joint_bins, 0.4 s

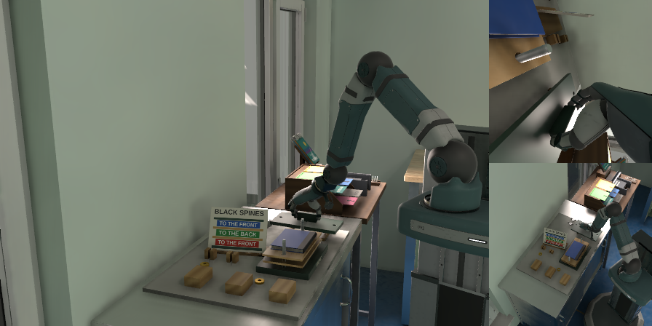R joints 104 43 118 -29 -46, -88 -539 87, -49 -19 -85, 36 -93 0, 64, tips 18 8 125, 21 86 125, 4 86 125. Torso joints 792. Base. Camera 1311 467 667, -71 -66 -22, -68 74 -2

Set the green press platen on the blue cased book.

128 119 131 134 128 129 127 129 128 128 128 128 128 128 128 128 128 128 128
